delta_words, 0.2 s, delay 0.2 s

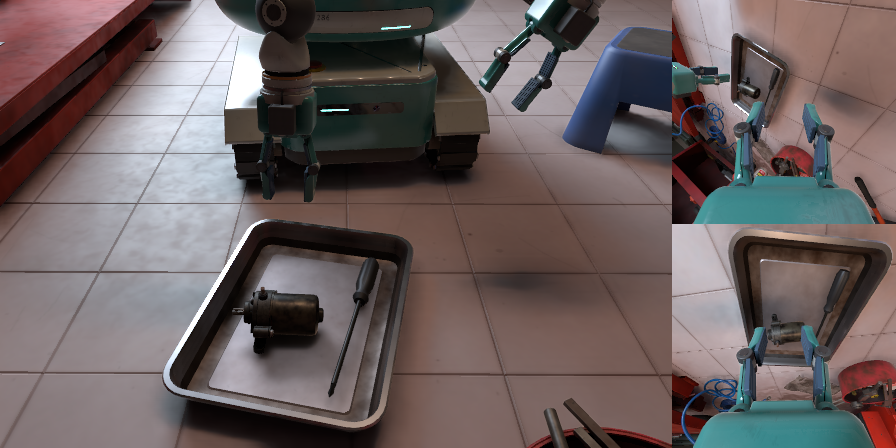R -67 399 640, -2 99 -16, 99 1 -10, 45. L 235 284 710, -50 86 -7, 86 51 11, 50. Camera 566, 0 58 81, 100 0 0

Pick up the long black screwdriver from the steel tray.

R right 71 down 51 near 46 tipnear 6 cw 6 tipleft 1 close 8 L right 27 down 2 near 18 tipnear 3 ccw 1 tipleft 18 close 2
